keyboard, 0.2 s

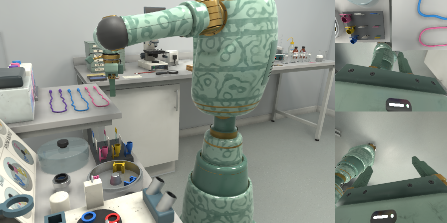R 328 193 1688, 0 100 0, 41 0 91, 110. L -221 270 1014, -2 100 0, -19 0 98, 38. Base. Camera 483, 0 33 94, 100 -1 0

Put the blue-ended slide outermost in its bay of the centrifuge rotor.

L> a27 f15 s37 q5
